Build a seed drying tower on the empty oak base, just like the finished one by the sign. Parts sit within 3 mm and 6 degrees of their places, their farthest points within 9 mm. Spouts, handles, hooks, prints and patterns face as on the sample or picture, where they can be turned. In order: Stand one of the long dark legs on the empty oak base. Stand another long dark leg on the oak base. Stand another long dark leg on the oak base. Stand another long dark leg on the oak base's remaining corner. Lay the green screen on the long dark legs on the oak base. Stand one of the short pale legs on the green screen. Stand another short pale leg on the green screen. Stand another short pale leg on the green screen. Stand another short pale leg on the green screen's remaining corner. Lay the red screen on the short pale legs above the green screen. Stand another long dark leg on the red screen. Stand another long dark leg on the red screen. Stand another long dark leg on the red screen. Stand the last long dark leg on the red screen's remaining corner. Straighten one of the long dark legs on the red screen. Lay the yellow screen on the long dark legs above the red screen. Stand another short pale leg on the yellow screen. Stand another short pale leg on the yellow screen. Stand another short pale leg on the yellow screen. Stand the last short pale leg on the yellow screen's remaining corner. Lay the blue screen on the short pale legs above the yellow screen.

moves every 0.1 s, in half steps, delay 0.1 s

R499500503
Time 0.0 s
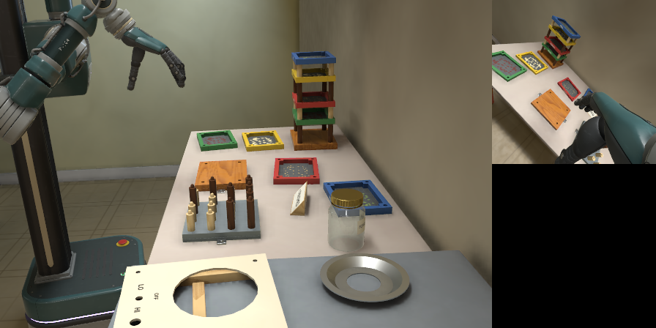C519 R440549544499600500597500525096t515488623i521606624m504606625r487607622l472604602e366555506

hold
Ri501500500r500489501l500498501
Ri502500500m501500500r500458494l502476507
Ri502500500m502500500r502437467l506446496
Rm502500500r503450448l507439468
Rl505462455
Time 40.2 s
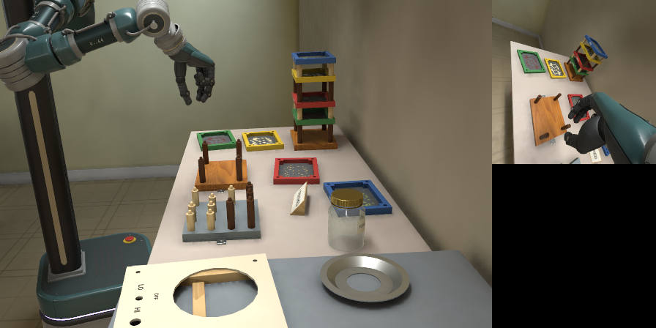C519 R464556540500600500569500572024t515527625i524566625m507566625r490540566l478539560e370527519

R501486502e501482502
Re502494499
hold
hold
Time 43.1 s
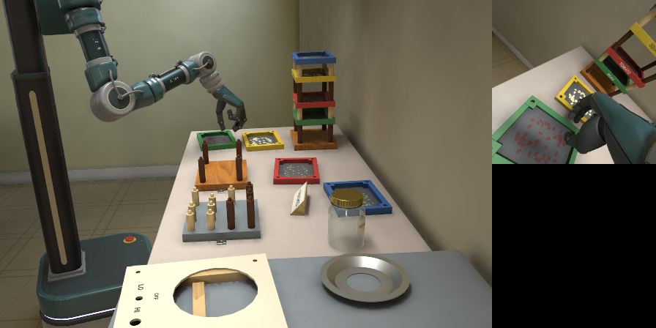C519 R478602640487599497597513521024t515527625i524566625m507566625r490540566l478539560e405564575

R500510525500504500500
hold
hold
hold
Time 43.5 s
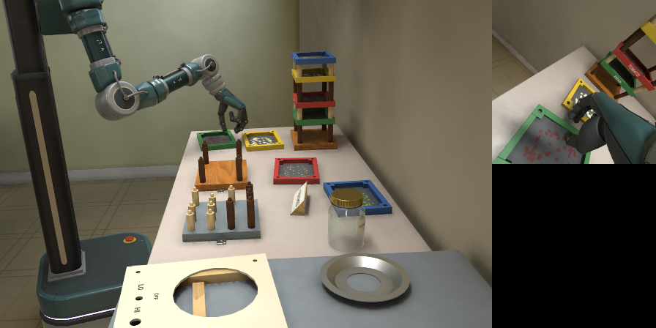C519 R478604644487599498597514519024t515527625i524566625m507566625r490540566l478539560e405565578

hold
R501514502
R501528502t500504500i500499501m500497500
R499536503t500506500i500497501m500495500
R498532501i500495500m500495500
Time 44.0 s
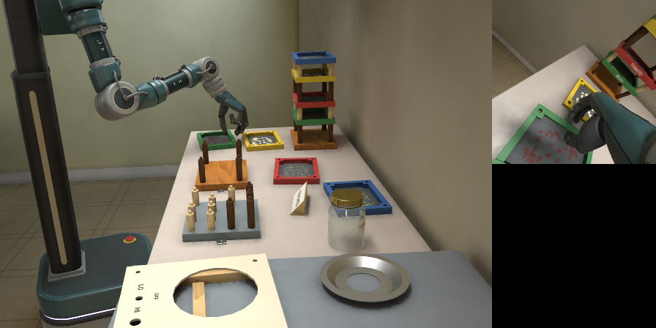C519 R479607644487599498597514519021t515529625i524566626m507564625r490540566l478539560e405565579

R498520501t500505500i500493500m500494500
Rt500505500i500494500m500497500
R498502501t500503500i500494500m500501500
Rt501508497i499497498m499496498l501501499
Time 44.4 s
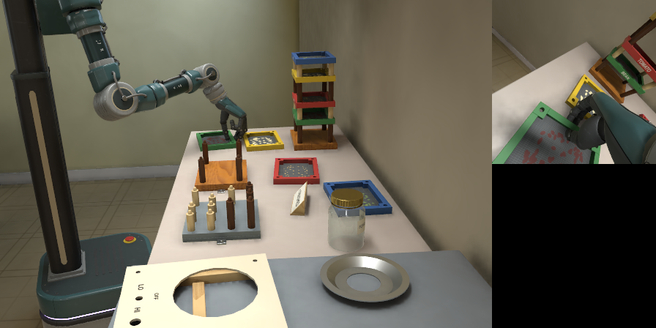C519 R479611644487599498597513519010t515534625i524559626m507559626r490540566l478539560e404565579

Rt502516494i499495497m499492496r500500497l501501498
Rt503522491i498491496m499489495l501500497
Rr500500497l501500497
Rt502520492r500500497
